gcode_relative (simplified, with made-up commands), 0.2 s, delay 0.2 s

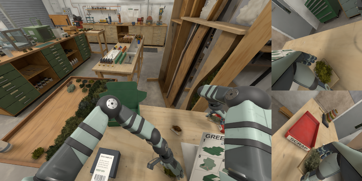R 458 -536 105, -1 0 -100, -52 -86 1, 69, tips 12 -1 105, 17 81 107, 3 79 106, -10 76 102. L 202 -184 23, 1 -1 -100, 60 80 0, 81, tips 12 10 103, 18 -89 104, 4 -90 105, -11 -90 102. Base. Head 0 43. Camera 138 -3 666, 73 0 -68, 0 -100 0

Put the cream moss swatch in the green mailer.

T1 G91 G1 X0.0 Y0.0 Z0.0 A0.0 B0.0 C0.0 S54.4
T1 M100 (ring) -1.2 1.6 0.8
T2 G91 G1 X0.1 Y0.1 Z-4.8
